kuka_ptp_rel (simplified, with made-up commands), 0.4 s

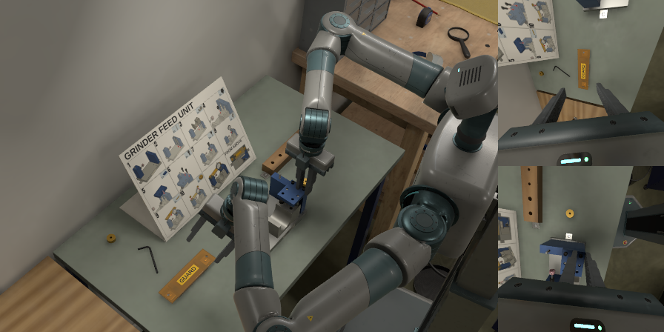R joints 98 8 -94 119 -85 84 -149, 411 61 125, 0 0 -100, -98 18 0, 19. L joints 92 73 -80 131 -105 94 -33, 527 410 188, 37 14 -92, -93 1 -37, 77. Torso joints 726. Camera 72 1131 1487, 28 -59 -76, -88 -48 4

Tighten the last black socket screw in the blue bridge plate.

R: PTP_REL {A1 -0.25, A2 0.03, A3 0.30, A4 0.20, A5 -0.19, A6 0.33, A7 -5.73}
